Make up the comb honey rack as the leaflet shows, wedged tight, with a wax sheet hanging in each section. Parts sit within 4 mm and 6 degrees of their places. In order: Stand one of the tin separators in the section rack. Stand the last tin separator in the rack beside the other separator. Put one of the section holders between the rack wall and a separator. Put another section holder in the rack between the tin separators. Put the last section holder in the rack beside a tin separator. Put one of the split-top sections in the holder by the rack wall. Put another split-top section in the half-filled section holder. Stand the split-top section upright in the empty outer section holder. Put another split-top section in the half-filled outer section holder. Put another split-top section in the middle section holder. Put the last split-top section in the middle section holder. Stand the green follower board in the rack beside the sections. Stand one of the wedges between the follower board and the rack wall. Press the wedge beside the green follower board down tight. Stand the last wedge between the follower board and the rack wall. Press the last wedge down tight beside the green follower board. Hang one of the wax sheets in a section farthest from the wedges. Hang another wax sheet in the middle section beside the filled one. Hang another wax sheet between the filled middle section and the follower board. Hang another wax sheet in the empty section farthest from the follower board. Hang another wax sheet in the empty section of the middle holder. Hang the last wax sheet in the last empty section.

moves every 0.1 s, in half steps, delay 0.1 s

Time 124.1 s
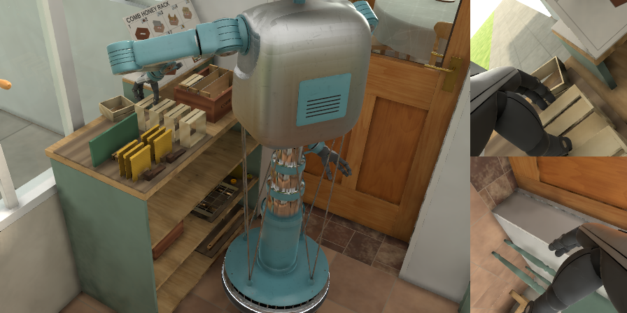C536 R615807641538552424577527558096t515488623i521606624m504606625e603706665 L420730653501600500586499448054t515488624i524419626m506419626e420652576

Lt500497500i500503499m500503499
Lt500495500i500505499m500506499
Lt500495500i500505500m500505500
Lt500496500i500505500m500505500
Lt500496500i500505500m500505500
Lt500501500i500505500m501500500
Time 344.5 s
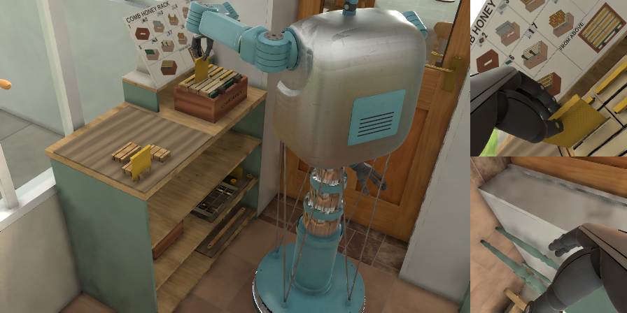C536 R647806617540552425576527559096t515488623i521606624m504606625e635706640 L470701692492599491585502448006t515464624i524442625m506442626e475634615

L498508500
L498508502
L500508502
L502508502
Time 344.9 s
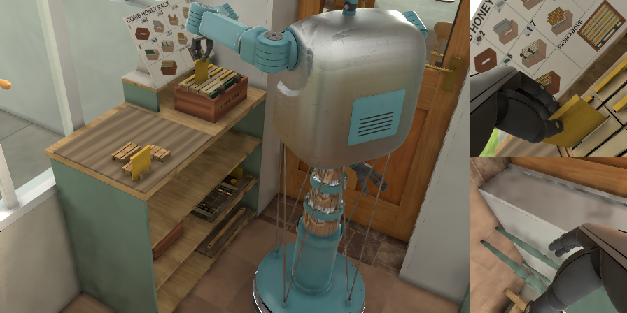C536 R647806617540552425576527559096t515488623i521606624m504606625e635706640 L470703692492599491585502448006t515464624i524442625m506442626e475635615

L503506504
L503504504
hold
hold
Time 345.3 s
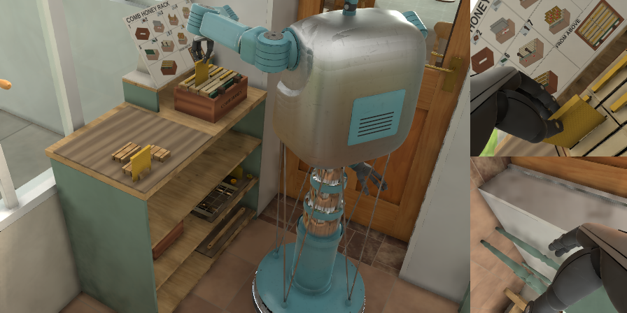C536 R647806617540552425576527559096t515488623i521606624m504606625e635706640 L471704692492599491585502448006t515464624i524442625m506442626e476636615

Li498506498
L500500500
L500510498502502500500
L499524496506502499500
L499536492508502497500
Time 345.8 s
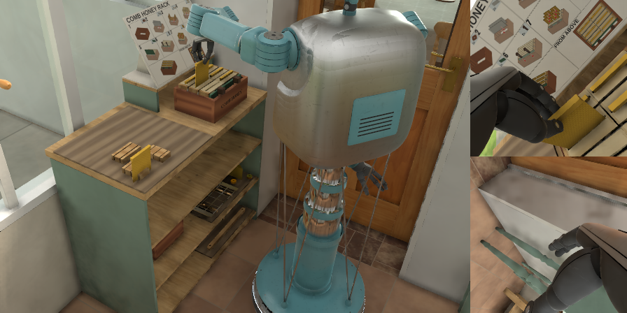C536 R647806617540552425576527559096t515488623i521606624m504606625e635706640 L471706692492599492585502447006t515464624i523442625m506442625e476636615

L496546490509502494500
L496552490508500497500
L499554494506500499500
L502552498
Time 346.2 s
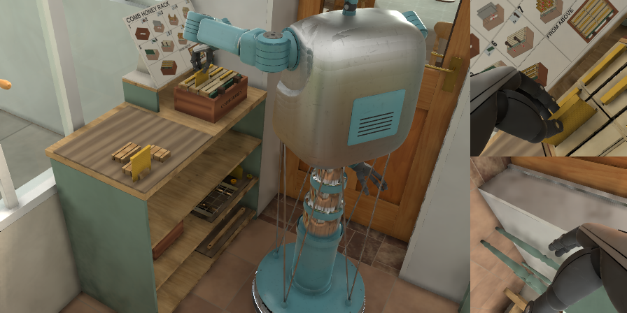C536 R647806617540552425576527559096t515488623i521606624m504606625e635706640 L470716691495600498584503447006t515464624i523442625m506442625e473641613

L502546500
L500534500
L500524500t501492497i499505498m500504498
L502514500t500497499i500502499m500501499
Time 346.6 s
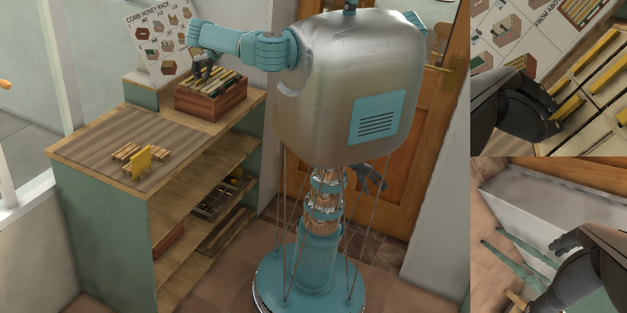C536 R647806617540552425576527559096t515488623i521606624m504606625e635706640 L471724691495600499584504446006t515464624i523442625m506442625e475647613

Lt500501500i500499500m500499500
Lt500501500i500498500m500498500
Lt500502500i500498500m500498500
Lt500503500i500498500m500498500
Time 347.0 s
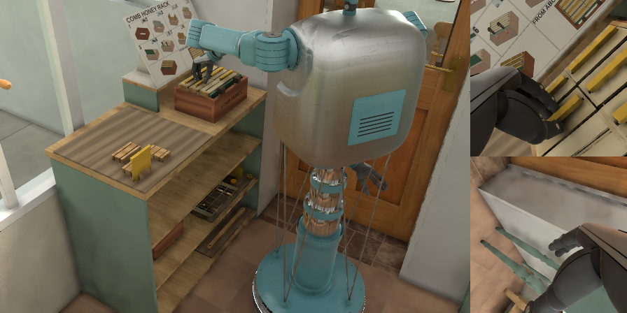C536 R647806617540552425576527559096t515488623i521606624m504606625e635706640 L471725691495600499584504446010t515465624i523440625m506440625e475648614

Lt500505500i500496500m500497500
Li500497500m500497500
Lt500504500
Lt500501500
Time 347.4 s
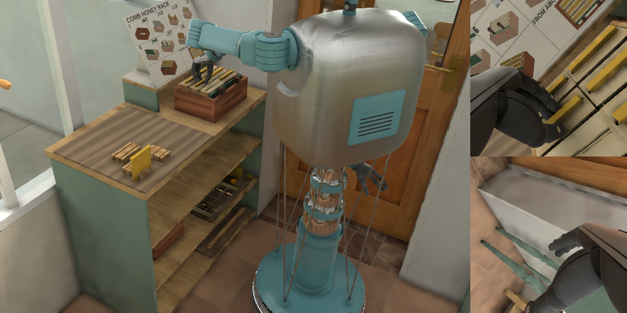C536 R647806617540552425576527559096t515488623i521606624m504606625e635706640 L471725691495600499584504446017t515470624i524437625m506437625e475648614

hold
hold
hold
L498474498m500499500
L496454490
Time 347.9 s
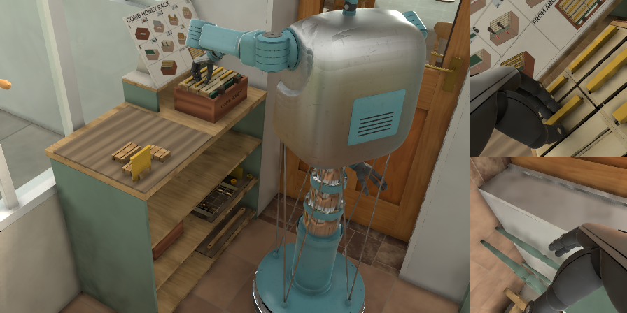C536 R647806617540552425576527559096t515488623i521606624m504606625e635706640 L471725691495600499584504446018t515470624i524437625m506437625e475648614

L485462458
L471486422e446470442
L462498403e441476427
L463500399
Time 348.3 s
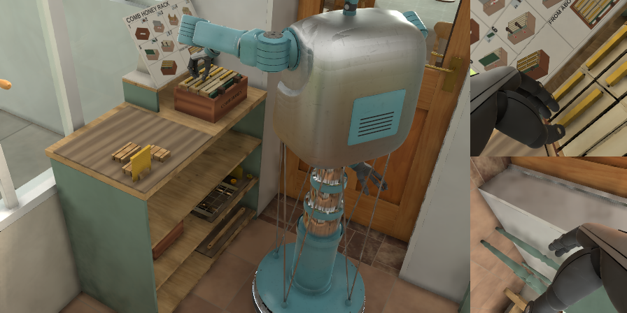C536 R647806617540552425576527559096t515488623i521606624m504606625e635706640 L467719682494600499584504446019t515470624i524437625m506436626e467641606

L463500401500498500500
L463500401
L463502401500500498500
L463502401500500498500
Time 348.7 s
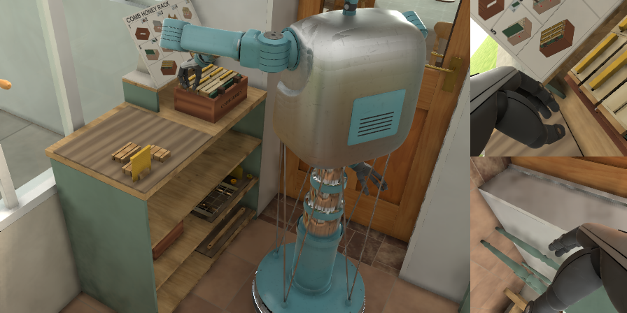C536 R647806617540552425576527559096t515488623i521606624m504606625e635706640 L460718661494600500585505447019t515470624i524437625m506436626e456639587

L463500401
L463500401
L463502401
L464502403
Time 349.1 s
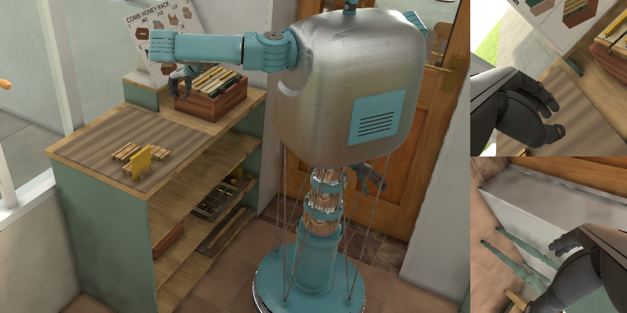C536 R647806617540552425576527559096t515488623i521606624m504606625e635706640 L452718639495600500585504447019t515470624i524437625m506436626e451639564

L463502401500498500500
L463500401
L463500401
L461500401502500498500
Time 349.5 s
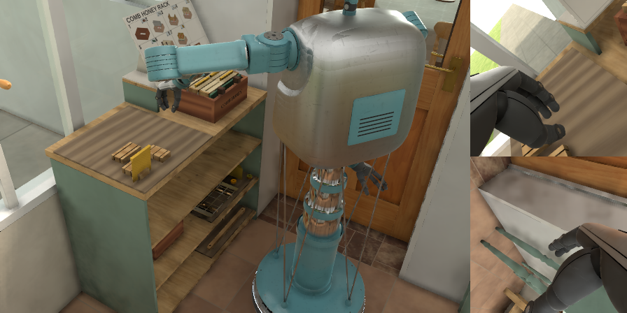C536 R647806617540552425576527559096t515488623i521606624m504606625e635706640 L444719618495600500585505448019t515470624i524437625m506436626e454640539

L463500401
L463500401
L463500401
L461502401
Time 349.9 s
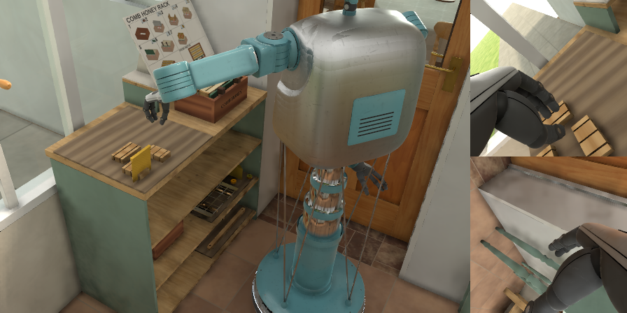C536 R647806617540552425576527559096t515488623i521606624m504606625e635706640 L436718597496600501585504448019t515470624i524437625m506436626e465641516

L464508403e557492438
L467516408e551498451
L474522427e534498470
L482524450500498500500e516494485
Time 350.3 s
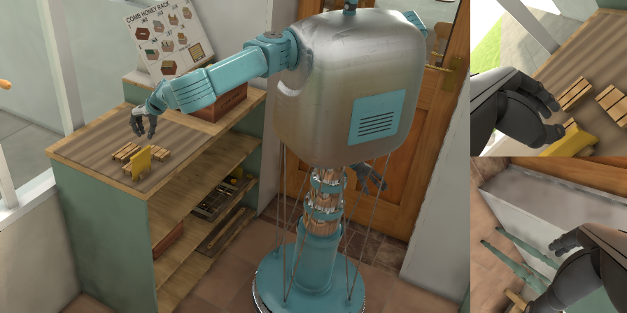C536 R647806616540552425576527559096t515488623i521606624m504606625e635706640 L429720576496600501585504448019t515470624i524437625m506436626e477639503

L490516475e505498495
hold
hold
hold
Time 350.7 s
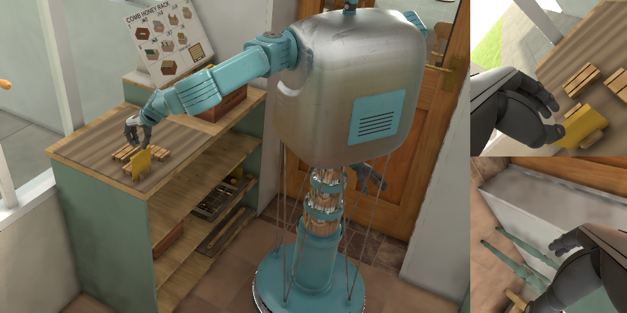C536 R647806616540552425576527559096t515488623i521606624m504606625e635706640 L426724569496600501585504448019t515470624i524437625m506436626e479639501

hold
hold
L500516500502502500500
L500532500502502498500
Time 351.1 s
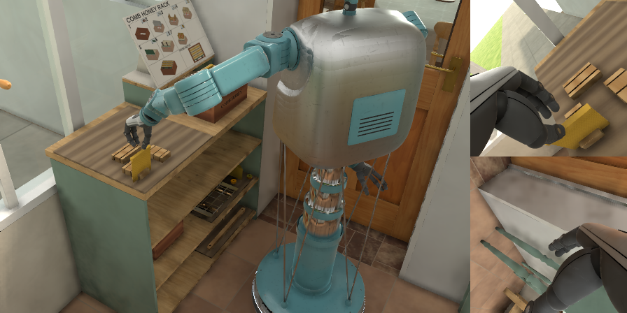C536 R647806617540552425576527559096t515488623i521606624m504606625e635706640 L426724569496600502585504448019t515470624i524437625m506436626e479639501

L498538500
L498534502500502498500
L500520500
hold
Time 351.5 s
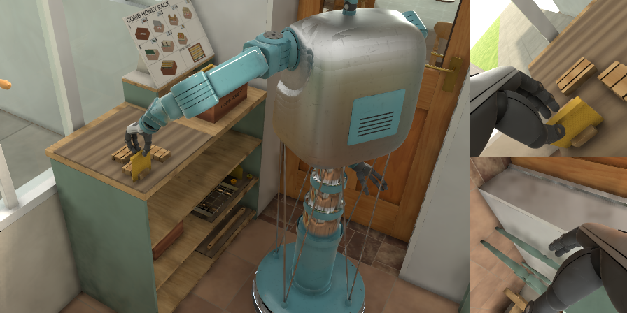C536 R647806617540552425576527559096t515488623i521606624m504606625e635706640 L426731569497600502585503447019t515470624i524437625m506436626e477642503

hold
L500500500t500498500i500503500m500503500
Lt500495500i500505500m500505500
Li500505500m500505500
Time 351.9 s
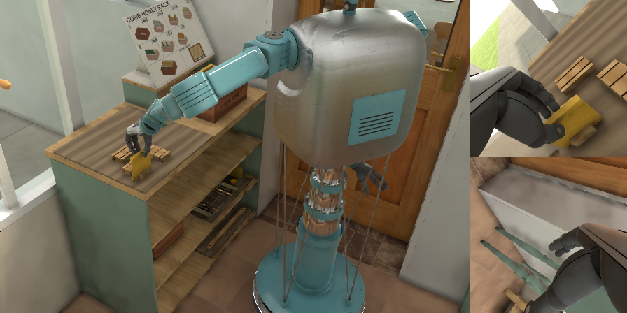C536 R647806617540552425576527559096t515488623i521606624m504606625e635706640 L426731569497600502585503447016t515469624i524438625m506437626e477642503

Lt500496500i500505500m500506500
Lt500496500i500505500m500506500
Lt500501500i500500499m500506500
Lt501497499i500502499m500501499
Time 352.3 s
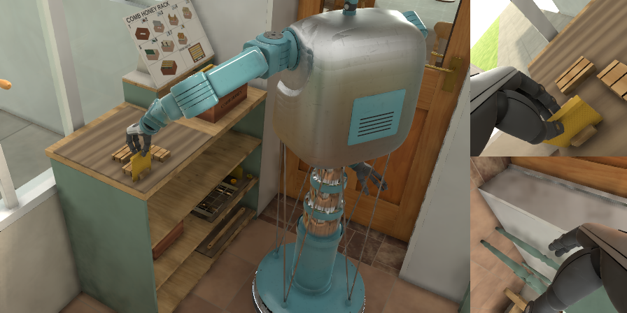C536 R647806617540552425576527559096t515488623i521606624m504606625e635706640 L426731569497600502585503447008t515466625i524443626m506443626e477642503

Lt501492497i499503498m500502497
Lt501488497i499505499m500504497
Lt501490497
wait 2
L500496500i499505498
L500478500
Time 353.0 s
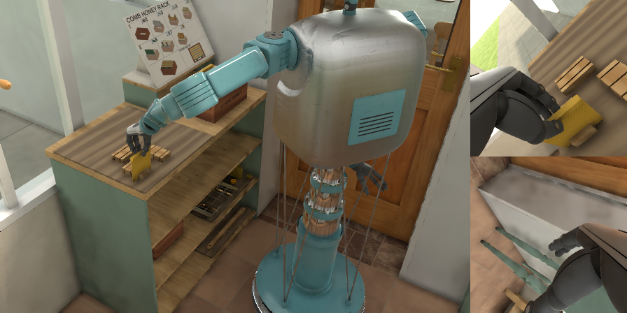C536 R647806617540552425576527559096t515488623i521606624m504606625e635706640 L426731569497600502585503447007t515464624i524443626m507443625e477642503

L503458504
L514450526
L525452555e493500507
L535462579498498500500
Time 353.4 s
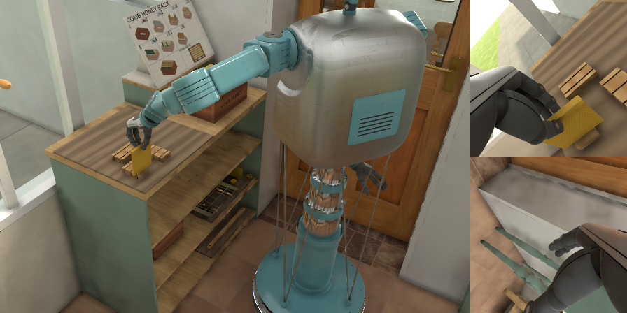C536 R647806617540552425576527559096t515488623i521606624m504606625e635706640 L427724571497600502585503447006t515465624i524443625m507443625e478638502

L542472592
L547476598
L547476600498500500500
L547476600
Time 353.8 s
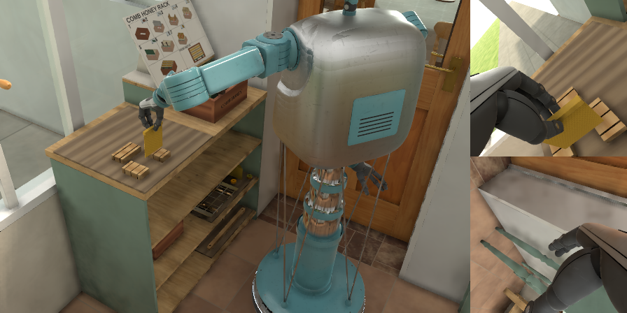C536 R647806617540552425576527559096t515488623i521606624m504606625e635706640 L436717590497600501585503448006t515465624i524443625m507443625e470641510

L547476600498500500500
L547476598
L547476598498498500500
L547476598
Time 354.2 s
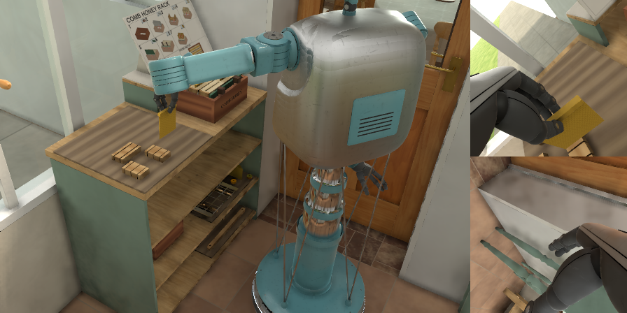C536 R647806617540552425576527559096t515488623i521606624m504606625e635706640 L446712611497600500585503448006t515465624i524443625m507443625e458640529

L547476600498500502500e472484624
L547476600498500502500e482476627
L547476598e496478624
L546476596498498500500
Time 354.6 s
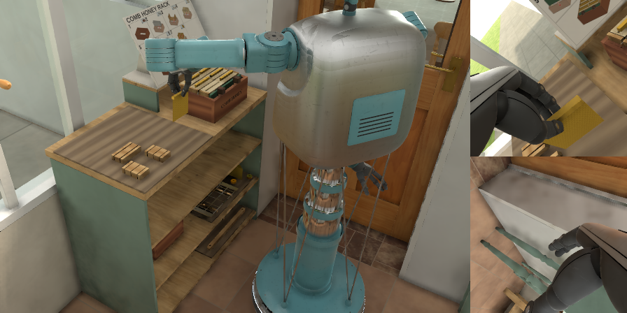C536 R647806616540552425576527559096t515488623i521606624m504606625e635706641 L456707632496600498586503449006t515464624i524443625m507443625e451637555

L547476598
L547476598498500500500
L547476598498500500500
L547476598498500500500
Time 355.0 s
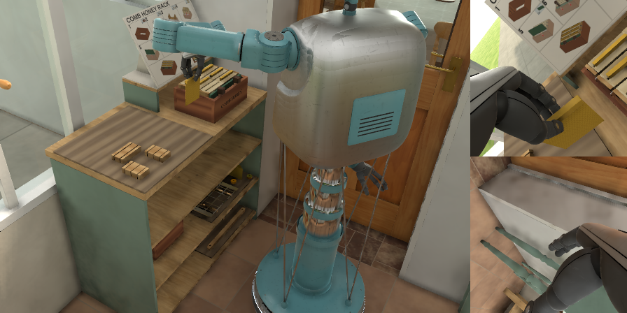C536 R647806616540552425576527559096t515488623i521606624m504606625e635706640 L465702653495600496586502450006t515464624i524443625m507443625e454634580

L547478598
L547484598498500502500
L546494594
L537510575
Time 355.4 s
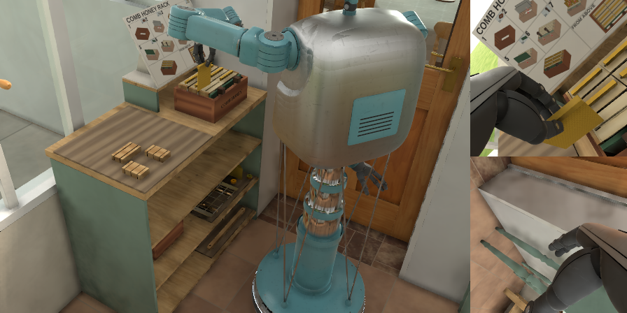C536 R647806617540552425576527559096t515488623i521606624m504606625e635706640 L475698674495600494586502450006t515464624i524443625m507443625e464632602

L525520551500500500500
L510516525
hold
hold
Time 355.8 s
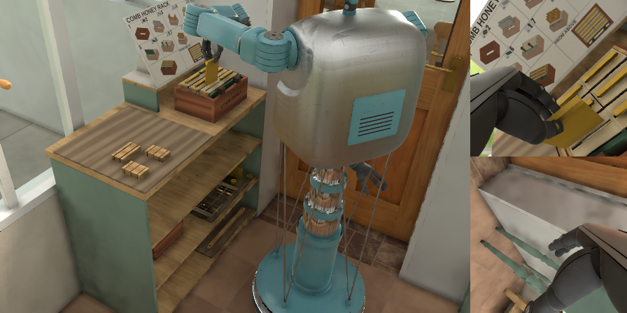C536 R647806617540552425576527559096t515488623i521606624m504606625e635706640 L481700686495600493587501450006t515464624i524443625m507443625e473635613

L500500500
hold
hold
L501504496502502500500
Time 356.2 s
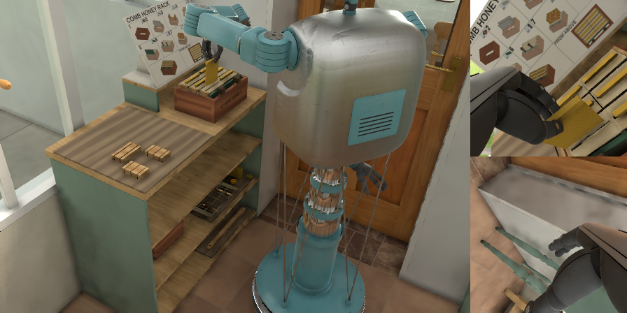C536 R647806617540552425576527559096t515488623i521606624m504606625e635706640 L481700686495600494587502450006t515464624i524443625m507443625e473635613

L503506493504506497500
L503508493
L500506498
L498506500
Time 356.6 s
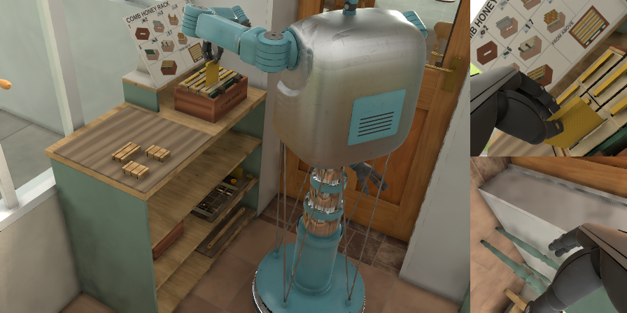C536 R647806617540552425576527559096t515488623i521606624m504606625e635706640 L482701685496600496585501448006t515464624i524443625m507443625e472635611

L498506502
L500508502
L500508502
L502508502
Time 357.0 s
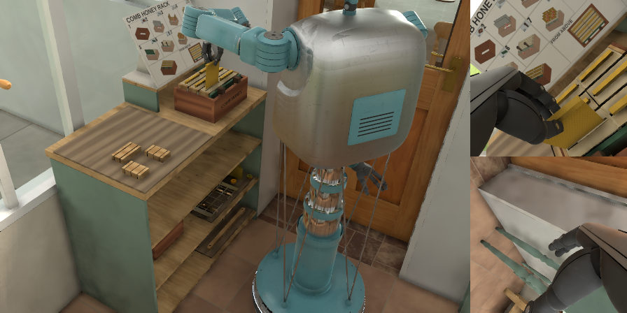C536 R647806617540552425576527559096t515488623i521606624m504606625e635706640 L481703685496600496585501448006t515464624i524443625m507443625e472636611

L503506504
L503504504
Lm499505497
hold
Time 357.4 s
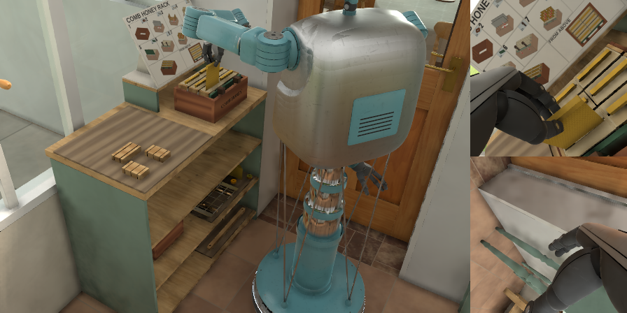C536 R647806617540552425576527559096t515488623i521606624m504606625e635706640 L482704686496600496585501448006t515464624i524443625m507443625e472637612

hold
L500510498504502499500
L499522494506502497500
L496536490507502495500
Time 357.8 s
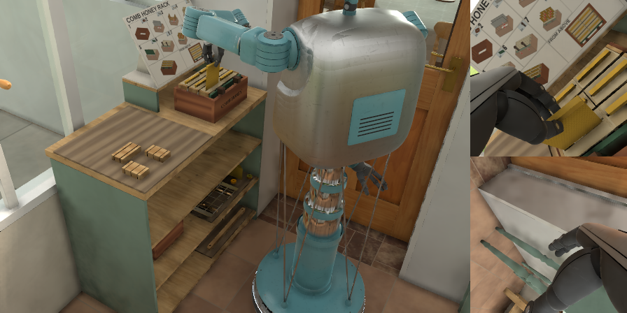C536 R647806617540552425576527559096t515488623i521606624m504606625e635706640 L482705686496600497585502447006t515465624i524443625m506443625e472637612

L494544491509500494500
L495552493507500495500
L497554494506500497500
L500552498
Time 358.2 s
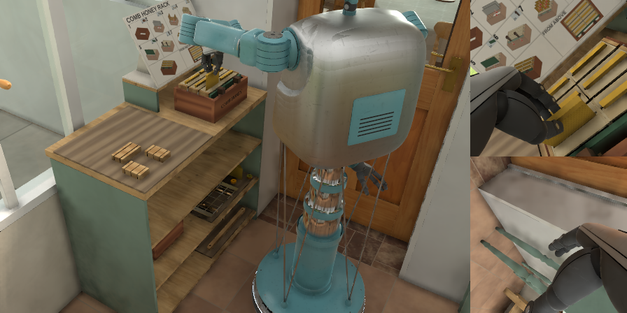C536 R647806617540552425576527559096t515488623i521606624m504606625e635706640 L481714685500600502585502447006t515465624i524443625m506443625e470642609

L500546500
L500536500
L500526500t501493498i500503499m500503499
L500512500t500498500i500501500m500501500
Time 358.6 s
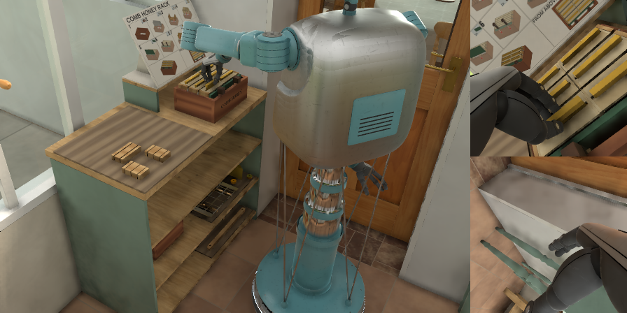C536 R647806617540552425576527559096t515488623i521606624m504606625e635706640 L481724684500600503585502447006t515465624i524443625m506443625e471648609

L500504500t500501500i500499500m500499500
Lt500501500
Lt500502500i500498500m500498500
Lt500503500i500497500m500498500
